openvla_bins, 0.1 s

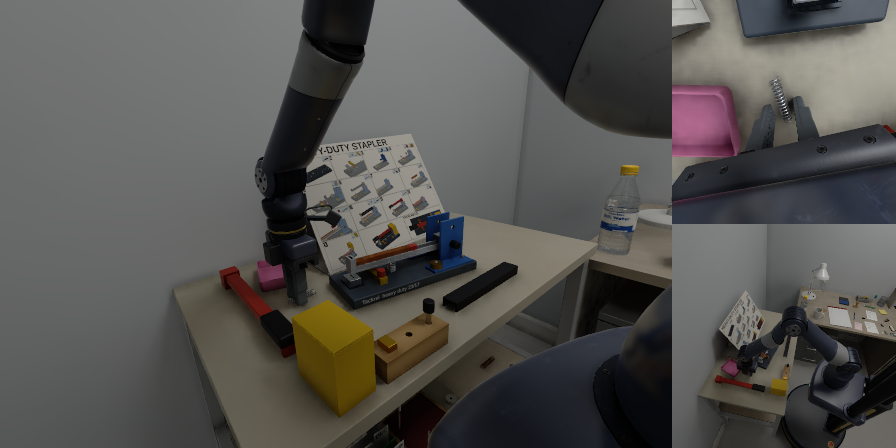R -73 132 587, 8 95 31, 58 21 -79, 25. Camera 318, -8 -95 -31

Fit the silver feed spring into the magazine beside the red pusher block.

128 128 128 128 128 128 52
